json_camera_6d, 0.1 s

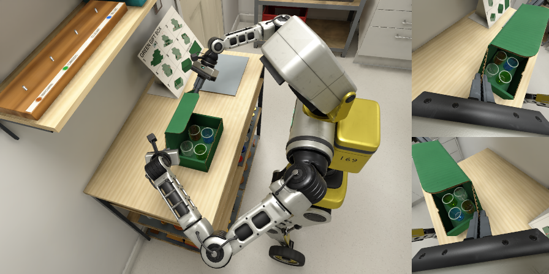R -45 -203 1182, -42 84 34, -73 -53 42, 2. L -148 55 1023, -1 -20 98, 99 -11 -2, 2. Base. Camera 1892, -13 -56 -82
{"right": {"position": [-0.045, -0.203, 1.182], "rotation": [-0.533, 0.072, -0.843, -0.734, -0.535, 0.419], "gripper": 0.002}, "left": {"position": [-0.148, 0.055, 1.023], "rotation": [-0.115, -0.973, -0.198, 0.993, -0.114, -0.018], "gripper": 0.002}, "base": [0.000, 0.000, 0.000]}

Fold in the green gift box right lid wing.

{"right": {"position": [-0.036, -0.194, 1.177], "rotation": [-0.650, -0.031, -0.759, -0.546, -0.675, 0.496], "gripper": 0.000}, "left": {"position": [-0.133, 0.052, 1.024], "rotation": [-0.281, -0.939, -0.200, 0.945, -0.307, 0.112], "gripper": 0.000}, "base": [0.000, 0.000, 0.000]}
